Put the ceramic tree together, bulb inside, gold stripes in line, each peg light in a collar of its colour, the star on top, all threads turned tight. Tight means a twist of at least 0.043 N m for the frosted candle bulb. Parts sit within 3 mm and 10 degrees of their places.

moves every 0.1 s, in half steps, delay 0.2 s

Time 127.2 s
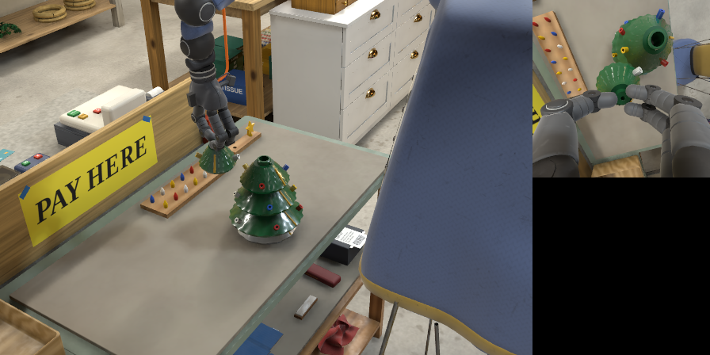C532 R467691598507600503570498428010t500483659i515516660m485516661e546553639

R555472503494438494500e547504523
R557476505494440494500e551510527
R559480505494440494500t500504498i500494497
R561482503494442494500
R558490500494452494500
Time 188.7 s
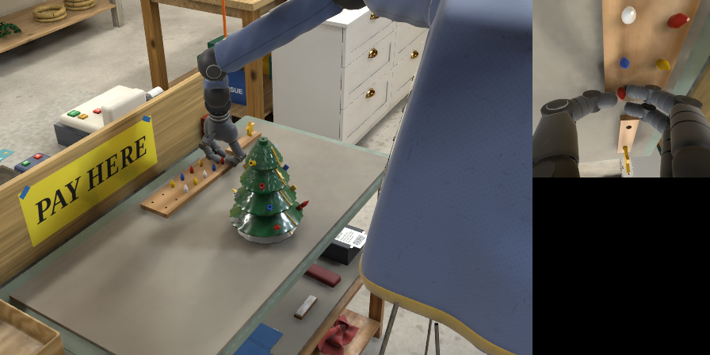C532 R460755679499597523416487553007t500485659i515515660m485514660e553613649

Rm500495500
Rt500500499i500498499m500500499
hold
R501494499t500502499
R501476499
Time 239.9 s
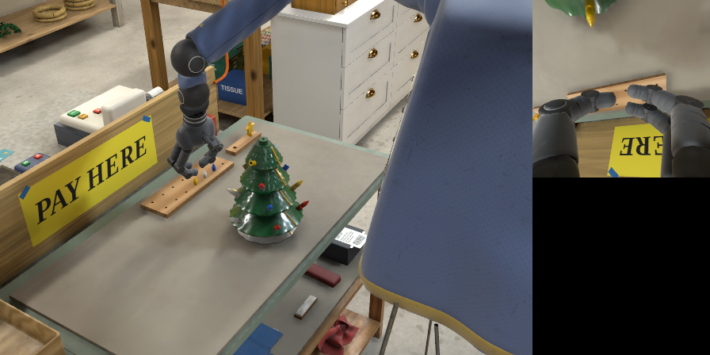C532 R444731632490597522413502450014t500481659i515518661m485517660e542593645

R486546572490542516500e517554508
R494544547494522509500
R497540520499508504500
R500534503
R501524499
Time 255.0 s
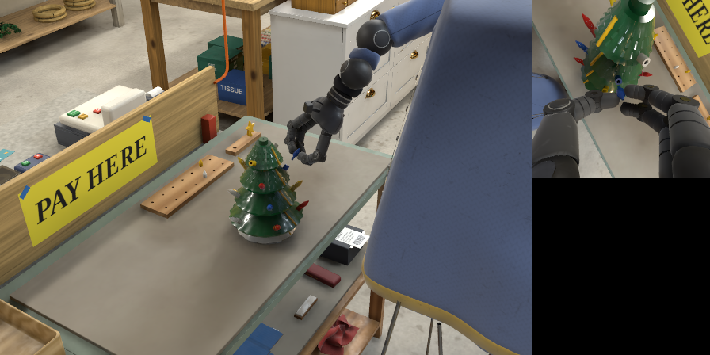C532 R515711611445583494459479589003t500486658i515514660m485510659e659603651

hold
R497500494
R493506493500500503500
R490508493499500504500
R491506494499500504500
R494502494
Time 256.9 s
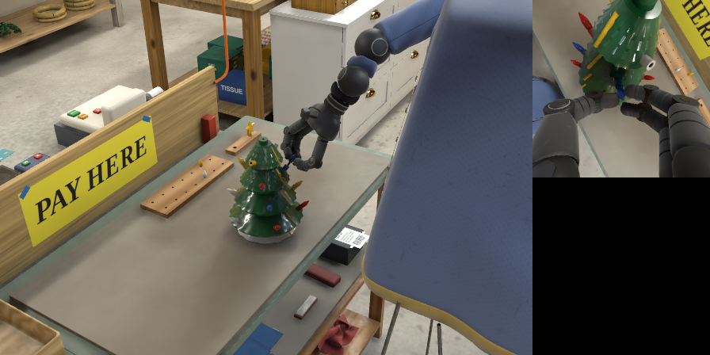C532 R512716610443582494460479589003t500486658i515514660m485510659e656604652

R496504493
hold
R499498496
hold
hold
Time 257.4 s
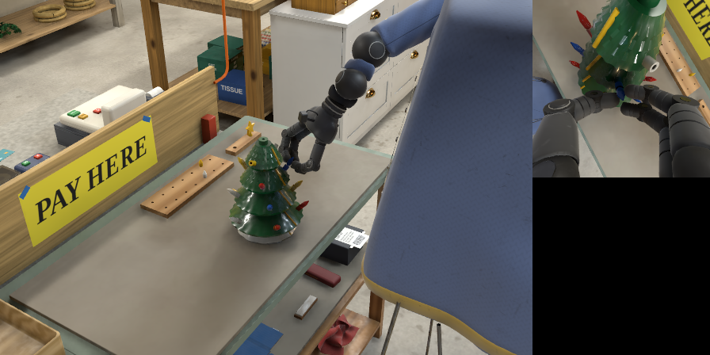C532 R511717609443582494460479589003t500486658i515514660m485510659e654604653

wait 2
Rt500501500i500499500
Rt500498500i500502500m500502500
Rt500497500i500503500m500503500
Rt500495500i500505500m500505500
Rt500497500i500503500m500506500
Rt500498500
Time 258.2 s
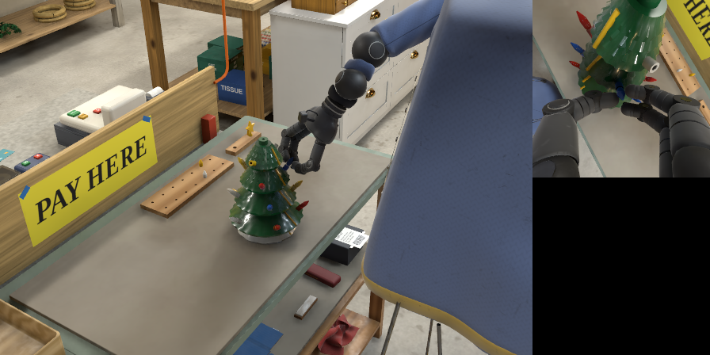C532 R511717609443582494460479589007t500484658i515516660m485512659e654604653

Rm500503501
R508488500
R521474507
R527468521501500499500
R522474538504500496500
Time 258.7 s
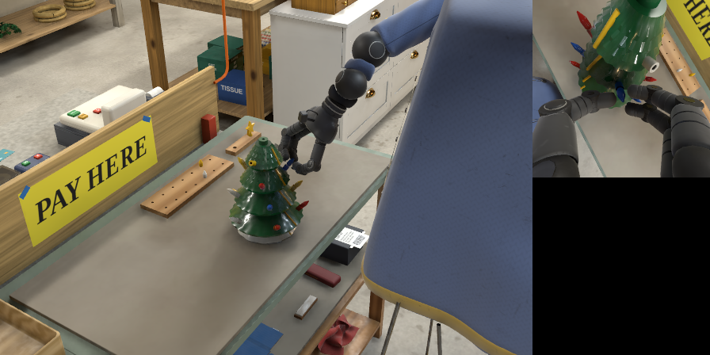C532 R512716610443582494460479589014t500481658i515518660m485517660e658604652

R500488558508498489500
R476502580512496481500
R449514590514494477500
R431524589515494476500e379490539
R419526578517494474500e353494536
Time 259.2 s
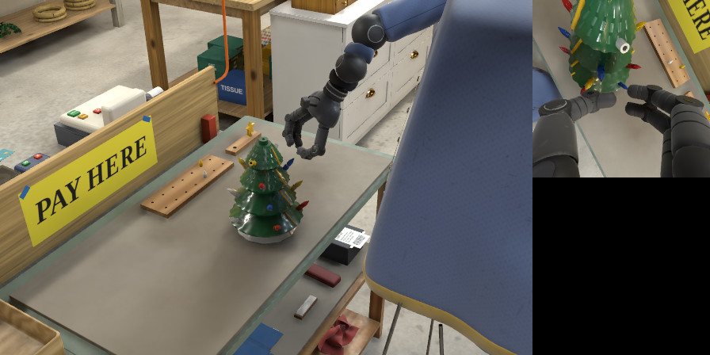C532 R512712625450587498456477587014t500481658i515518660m485517660e651602654

R415526565518496473500e346514529
R412530551518496473500e343528521
R410534541517496474500e338518513
R409538537515494473500
R407538535515494473500
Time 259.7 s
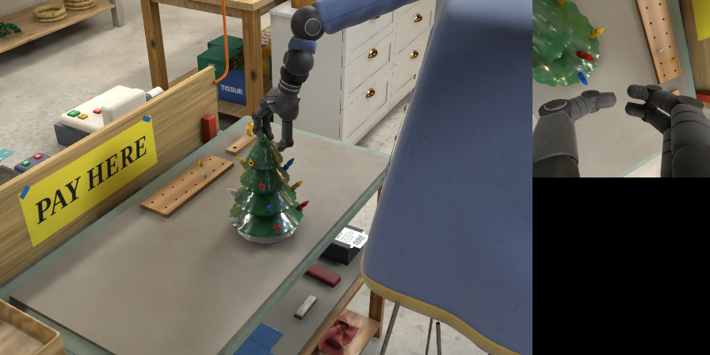C532 R491721644471595507446477581014t500481658i515518660m485517660e612604661

R406538531514494474500
R409538528514494477500e337514470
R410538527514494477500e338512460
R410538527512496479500e338518449
R408540526510496481500e343530440
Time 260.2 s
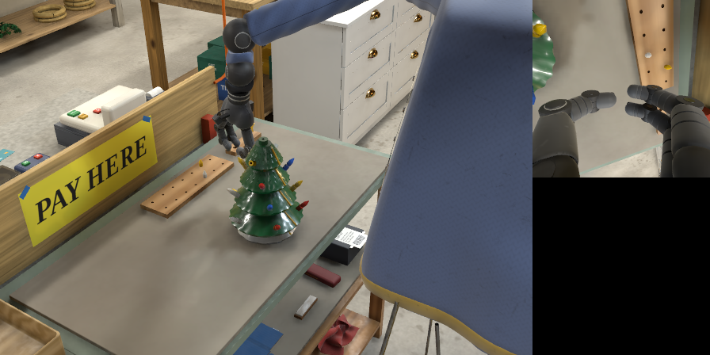C532 R467732654493598516437483576014t500481658i515518660m485517660e568607655

R420540520508496486500e373532441
R449540509506498491500
R477536503
R496534499
R500524497
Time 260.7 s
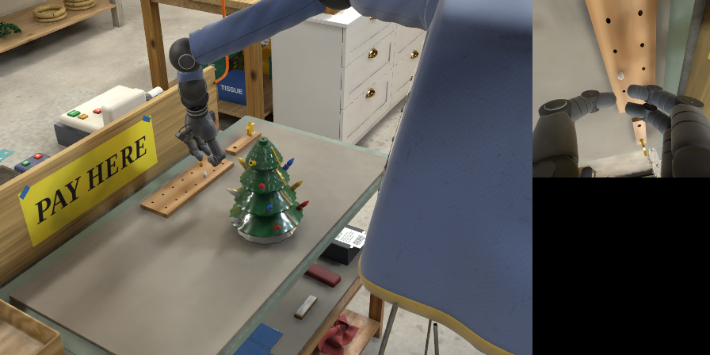C532 R449743660506598521433488573014t500481658i515518660m485517660e542614643

R500512497
hold
hold
hold
hold
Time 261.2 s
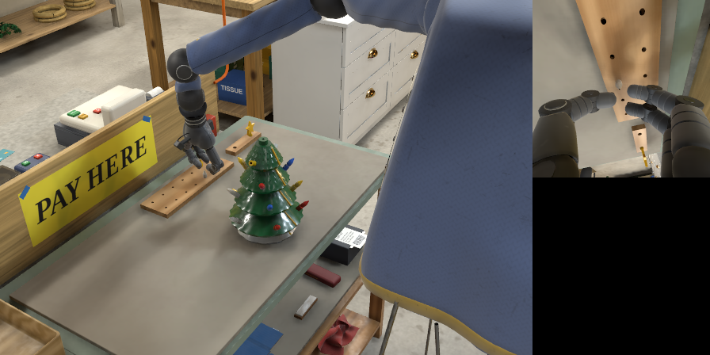C532 R448748660506597522433488573014t500481658i515518660m485517660e541616643

hold
hold
R504512496503498500500
R504528496
R504530496
R501520496
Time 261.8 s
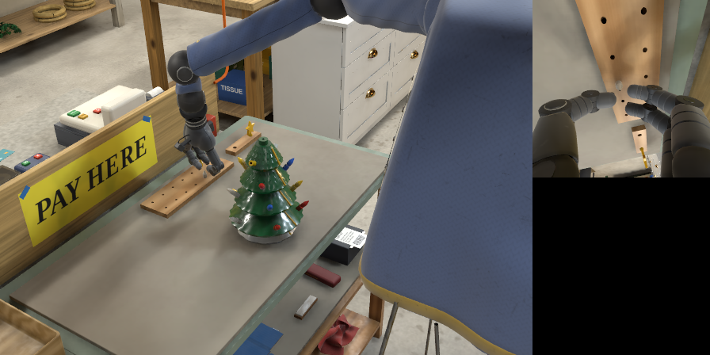C532 R449751660505597523432487572014t500481658i515518660m485517660e541618642

R501510496
R501502496t500504500i500495500m500496500
R500498497t500505500m500495500
Rt500505500i500495500m500495500
Rt500504500i500495500m500495500
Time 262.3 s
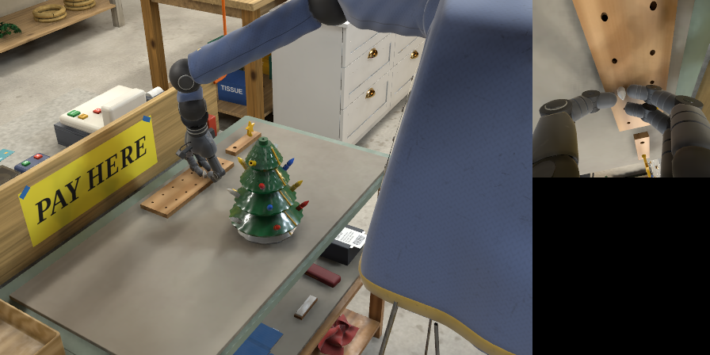C532 R449755660505597523432487572008t500484658i515516660m485515660e540620642

Rt500503500i500494500m500495500
Rt500498500i500499500m500495500
Rt500500499i500498498m500500499
hold
R501494496t500502499i500498499m500501499
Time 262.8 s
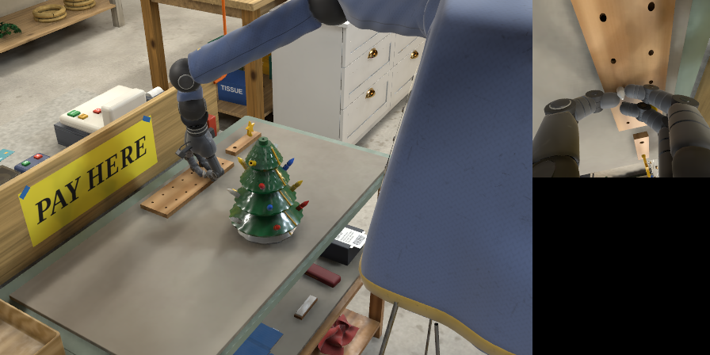C532 R448755660505597523432486572003t500485659i515514660m485508660e540620642

R501474496e497486500
R501450496i500498500e503472506
R508434491499498501500e514466514
R520430488493498504500e537464525
R542434477485498510500e577458541
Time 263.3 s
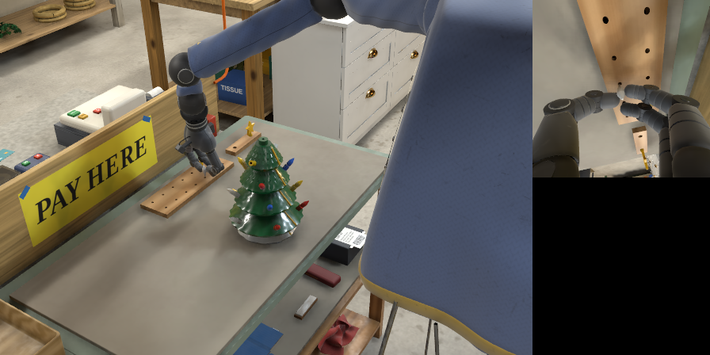C532 R449747659504597523432486572002t500486658i515513660m485509659e543614644

R562438465479498516500e614464552
R574442461476498519500e634478551
R577442461473496522500e645488546
R576444459471496522500e653494537
R576444459469496523500e655500527
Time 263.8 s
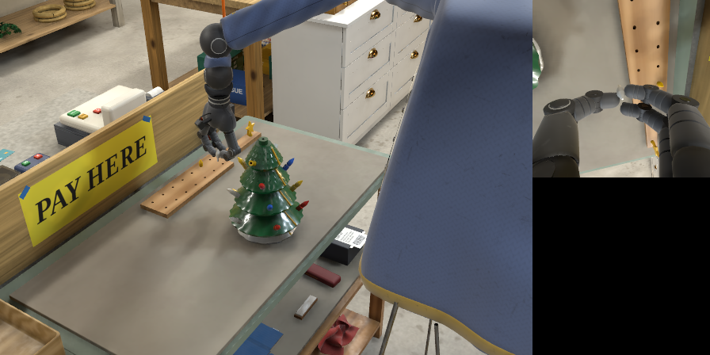C532 R464731651490599506432488572002t500486658i515513660m485509659e574605657

R573442459468496525500e654500519
R574442458466496526500e659502509
R580444455465494527500e663508499
R580438455465494530500e660502490
R587440451464494529500e659502479
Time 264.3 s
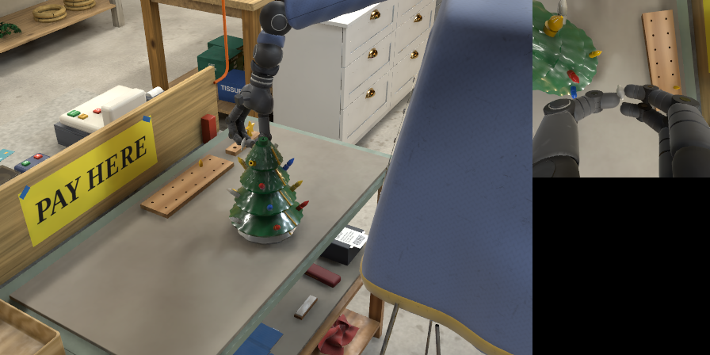C532 R484716640468592479431492572002t500486658i515513660m485509659e616604661

R590436450465496527500e652498472
R587436451469496526500
R577442452473496522500
R550464457480496514500
R521486461
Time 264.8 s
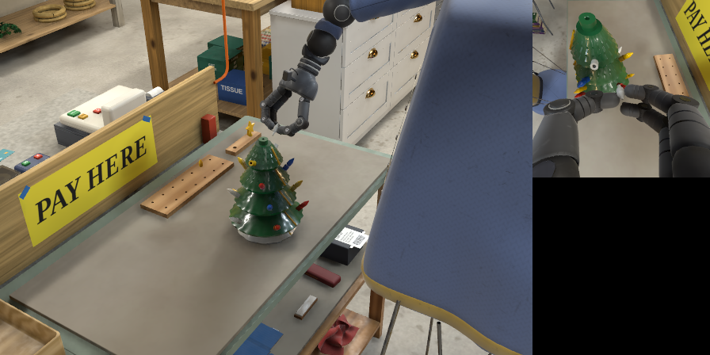C532 R507699625449572454429495571002t500486658i515513660m485509659e654602653

R498504467494498503500
R488512472
R491508483
hold
hold
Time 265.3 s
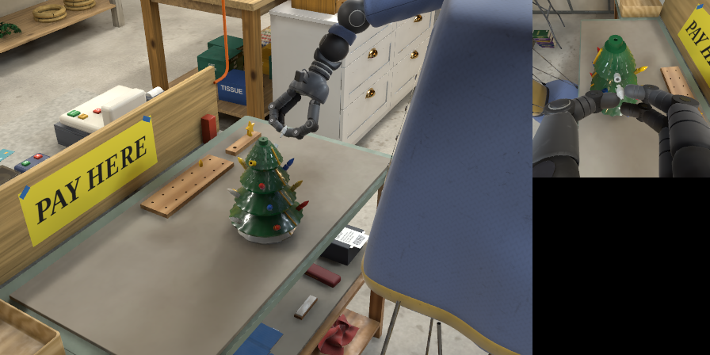C532 R506700619448570450428496570002t500486658i515513660m485509659e656603652

hold
hold
hold
hold
hold
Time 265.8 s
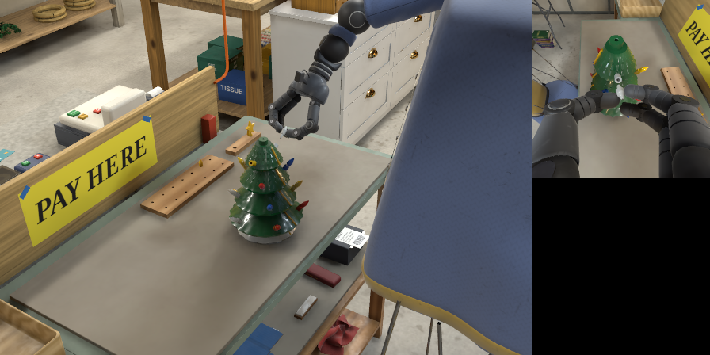C532 R507700619448570450428496570002t500486658i515513660m485509659e656603652

hold
R497500492
R491502486
R490504485
R491502486
R497500489
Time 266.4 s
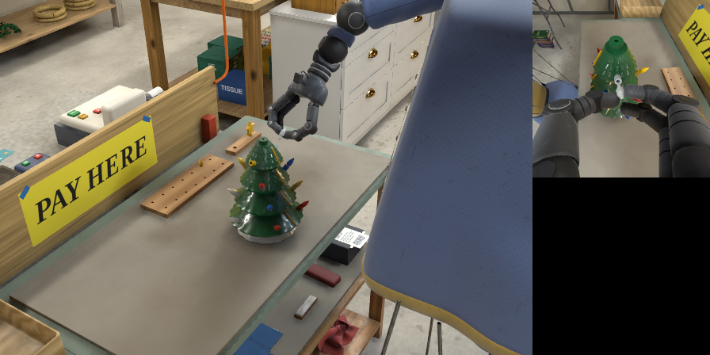C532 R505701618448570450428496570002t500486658i515513660m485509659e655604653

hold
hold
R500496497
hold
hold
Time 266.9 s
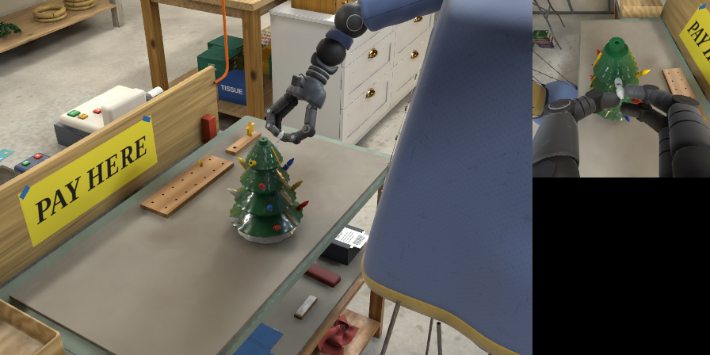C532 R505702617448570450429496570002t500486658i515513660m485509659e654604653

hold
R499500496
R497502494
R497504494
R497504494
R497504492
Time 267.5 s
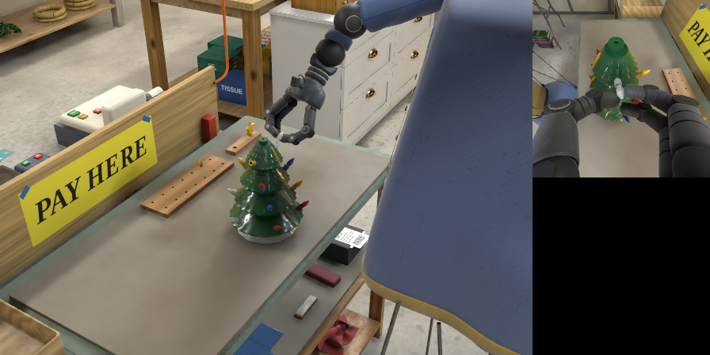C532 R504703616448570450428496570002t500486658i515513660m485509659e653604653

R497502489
R497502489
R496502490
R497502492
hold
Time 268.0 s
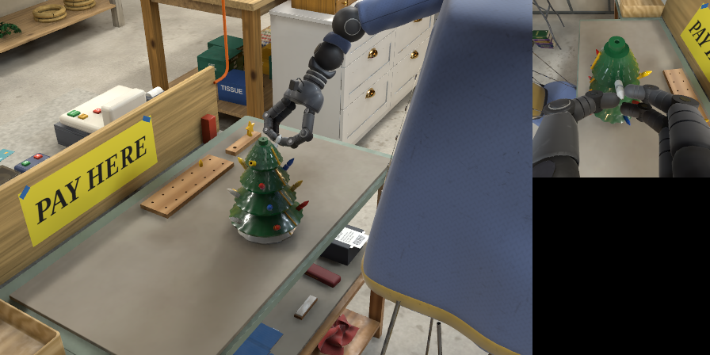C532 R503704614448570450428496570002t500486658i515513660m485509659e652605654

hold
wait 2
Rt500499500i500499500
Rt500498500i500502500m500502500
Rt500497500i500503500m500503500
Rt500496500i500505500m500505500
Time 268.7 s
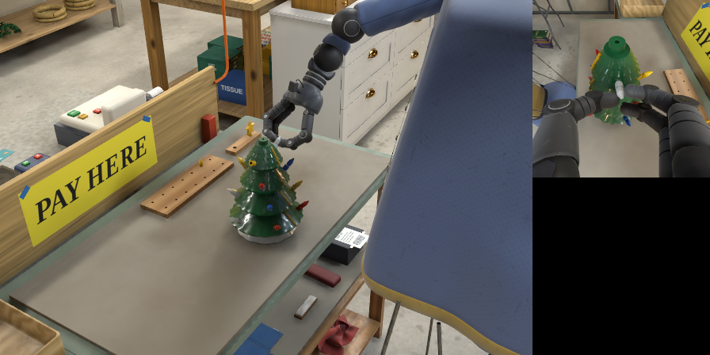C532 R503704614448570450428496570004t500485658i515514661m485510659e652605654

Ri500503500m500506500
Rm500505501
hold
R506490506m500502501
R519480521
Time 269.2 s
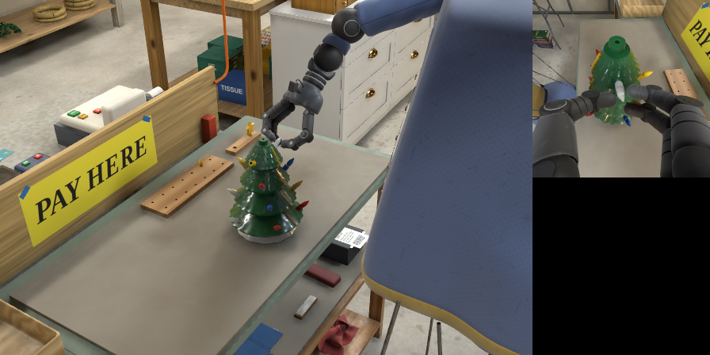C532 R503704614448570450428496570013t500481658i515518661m485516660e652605654

R518480536503500500500
R504490548507500498500
R480508558515500493500
R456526569524498487500e428496522
R435538570529498484500
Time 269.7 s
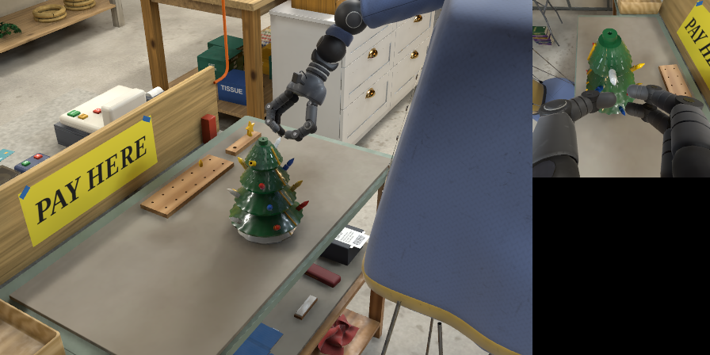C532 R504703625449573454429494570014t500481658i515518661m485517660e652604654

R420542571532498481500
R418546565535496478500
R415546562538496478500e350498519
R412548559539498477500e339494511
R413546558539498477500
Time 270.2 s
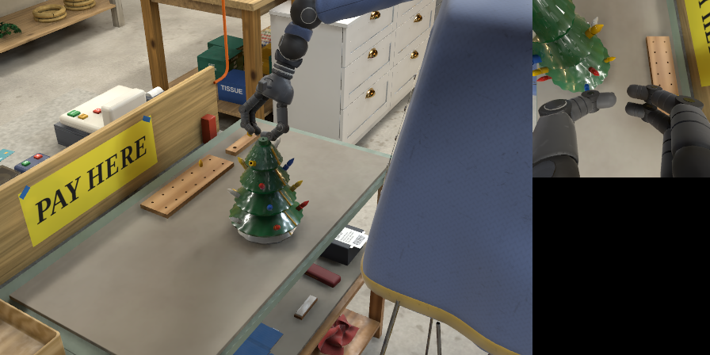C532 R484715645464590476425488565014t500481658i515518661m485517660e619604660

R415548557538496475500e343524490
R419548558536496477500e340534481
R419550558534496477500e341534472
R416546561534496477500e341532460
R418546559531496480500e349544452
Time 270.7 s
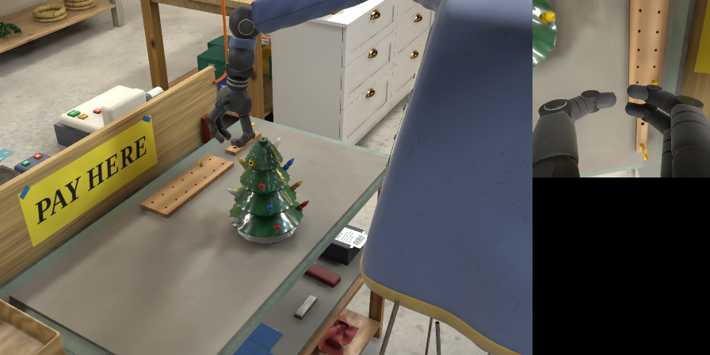C532 R462729662485599503420486558014t500481658i515518661m485517660e578609657

R422546555528496483500e359548444
R434548545522498485500
R455540526514500491500
R480538512508500497500
R497534503
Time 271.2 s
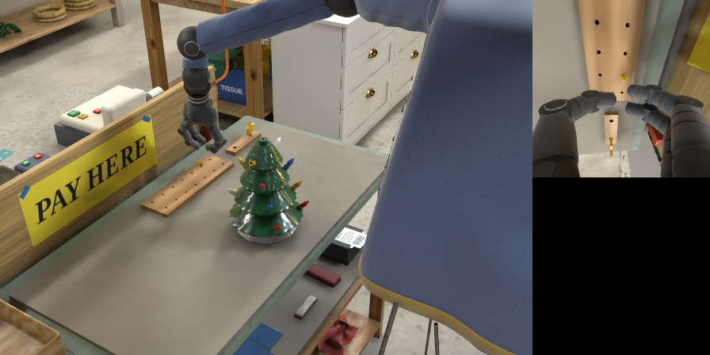C532 R444742676499598521416488553014t500481658i515518661m485517660e546618645

R501524499
R499512496
R499502496
hold
hold
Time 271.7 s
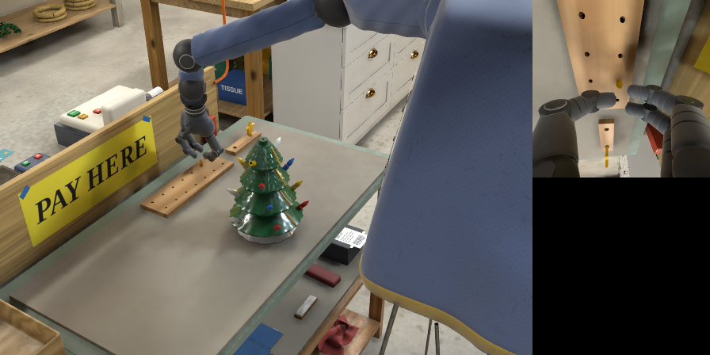C532 R443748677499597523416487553014t500481658i515518661m485517660e544622643

hold
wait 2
R501512496
R503528494500498500500
R501530496
R501518499
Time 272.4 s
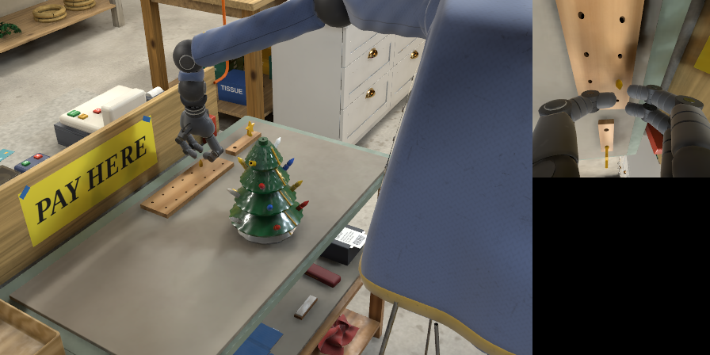C532 R443750676499597523416487553014t500481658i515518661m485517660e543624643

R503510497
R503504497t500504500i500495499m500496500
Rt500505500i500494499m500495500
Ri500495500m500495500
Rt500504500i500495500m500495500
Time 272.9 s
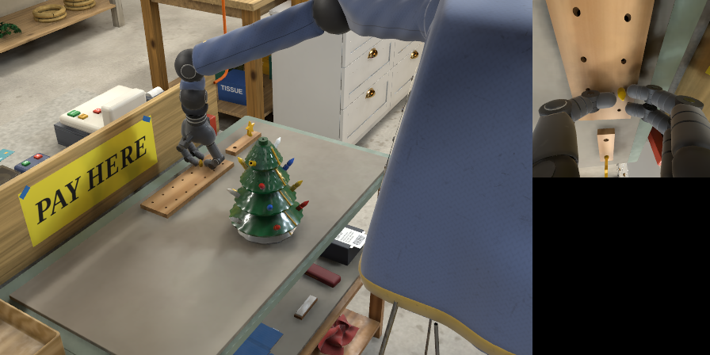C532 R443755676499597523416487552010t500483658i515516660m485516660e543626642

Rt500498500i500501500m500495500
Ri500501500m500495500
Rt500501499i500499499m500500499
Ri500498500
R501492499
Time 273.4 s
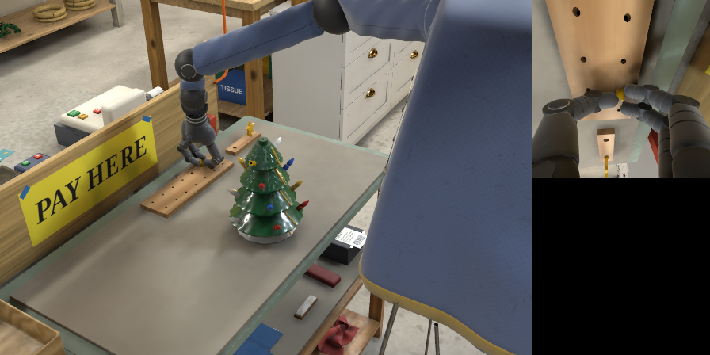C532 R443755676499597523416487552005t500484658i515514660m485508660e543626642

R501472499t500501500e487488499
R501450496501500499500
R501436487500496497500i500498499
R501436476503488494500
R503442448505472489500
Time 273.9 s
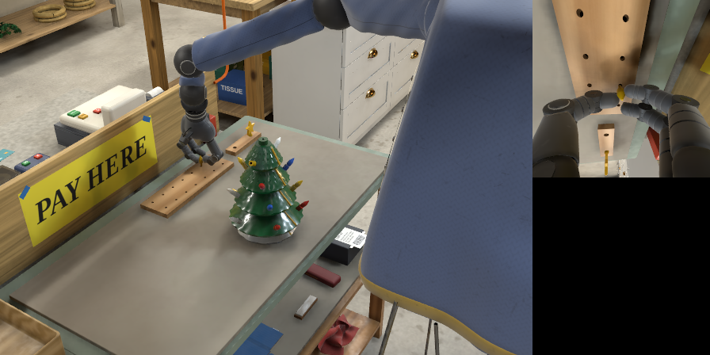C532 R444747676499597523415487551004t500485658i515513660m485510659e544621644

R509446419508458480500
R517448399509448473500e463460486
R522446388508442469500e456454482
R525446388508440466500e450456477
R528448391507440465500e439436468
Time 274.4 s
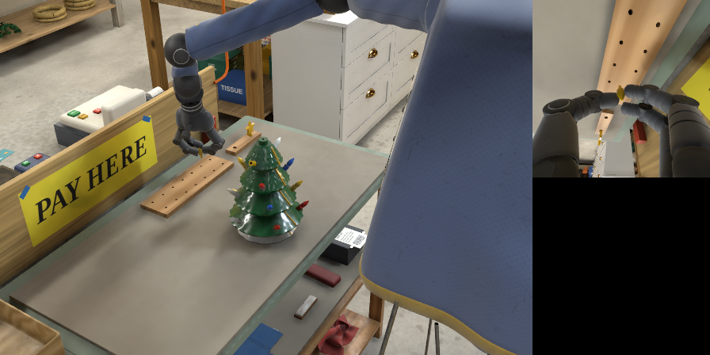C532 R446734658505595530402499519004t500485658i515513660m485510659e541609643

R525450394505442463500
R524450398504444462500
R521450398502446458500
R518448395502446458500e377360392
R514446391501444456500e384384387
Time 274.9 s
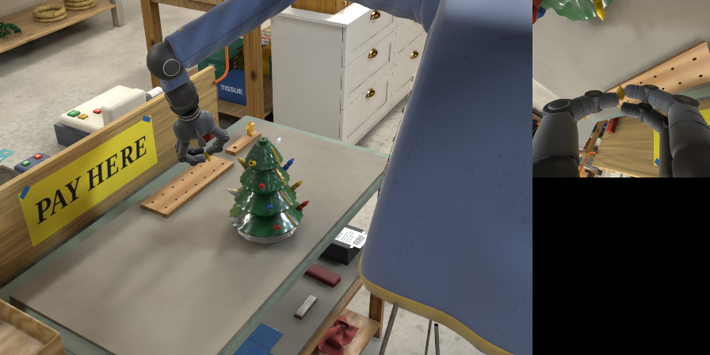C532 R453721631514590541410529467004t500485658i515513660m485510659e524591633

R515442387499444452500e404422393
R521448387496446452500e412440390
R525448391496448452500e417436381
R535448395495450451500e426436378
R545452399494452449500e437440381
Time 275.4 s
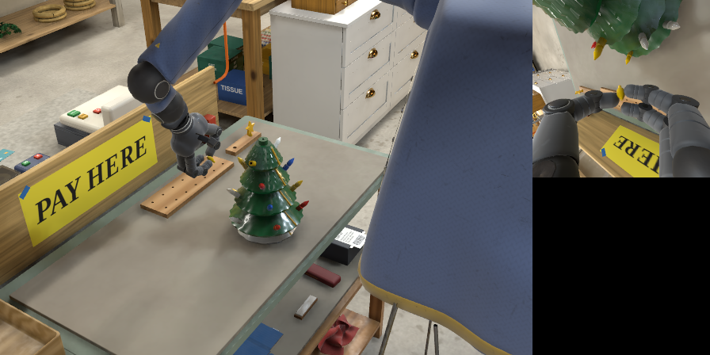C532 R458708602525582552456557431004t500485658i515513660m485510659e499565604

R555458411492458453500e450434379
R562466430492466459500e461424376
R557480461495478473500e479446415
R547496489497490486500e494482472
R534510511
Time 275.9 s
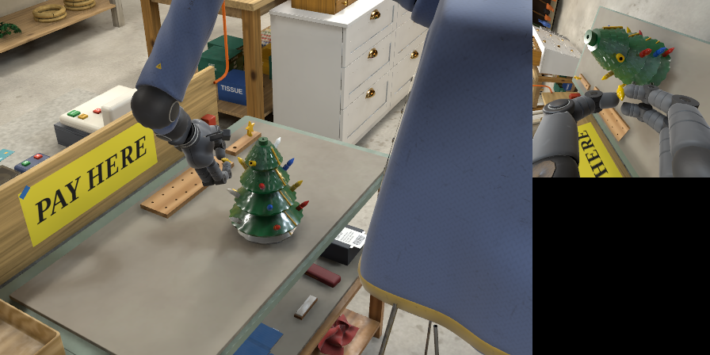C532 R472697581533573560509561421004t500485658i515513660m485510659e488547575

R523514519
R513510513
hold
hold
hold
